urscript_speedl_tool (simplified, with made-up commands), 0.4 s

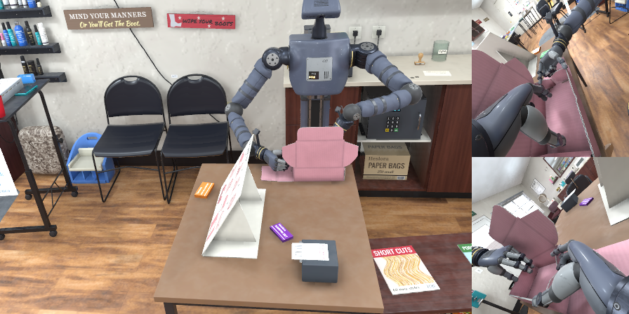R 195 959 1636, 100 7 -5, -6 4 -100, 64, tips 18 -10 123, 16 96 126, 6 43 75, -10 40 67, -22 39 60. L 327 942 1626, -1 100 0, 98 1 18, 85, tips 15 3 124, 24 -97 125, 6 -97 126, -10 -40 66, -22 -39 59. Base. Camera 1828, -3 49 87, 100 6 0

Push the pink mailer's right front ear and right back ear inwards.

right: speedl(in_tool([0.000, 0.000, 0.000, 0.00, 0.00, 0.00]), a=5)
right: rq_move(93)
right: set_thumb([0.000, 0.000, 0.000])
right: set_index([-0.001, 0.009, -0.004])
right: set_middle([0.000, 0.000, 0.000])
right: set_ring([0.000, 0.000, 0.000])
right: set_little([0.000, 0.000, 0.000])
left: speedl(in_tool([0.000, -0.003, 0.145, -0.02, -0.01, -0.01]), a=5)
left: rq_move(29)
left: set_thumb([0.000, 0.000, 0.000])
left: set_index([0.000, 0.000, 0.000])
left: set_middle([0.000, 0.000, 0.000])
left: set_ring([0.000, 0.000, 0.000])
left: set_little([0.000, 0.000, 0.000])
set_base([0.000, 0.000, 0.000])
